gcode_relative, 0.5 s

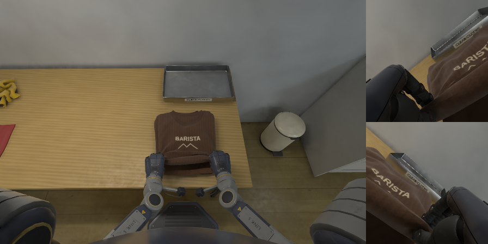R 359 -131 902, 46 2 -89, 88 11 46, 2, tips 23 31 124, 21 52 126, 4 46 125, -13 47 122, -27 49 110. L 349 96 903, 46 2 -89, -89 -2 -46, 3, tips 11 -30 124, 21 -48 125, 5 -49 127, -13 -50 123, -28 -49 109. Base. Head 0 60. Camera 97 0 1683, 50 0 -87, 0 -100 0

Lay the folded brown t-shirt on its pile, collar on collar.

T1 G91 G1 X-14.8 Y0.0 Z-23.1 A0.1 B-1.6 C0.1 S0.0
T2 G91 G1 X-15.4 Y0.7 Z-22.8 A0.0 B-2.1 C0.4 S0.0
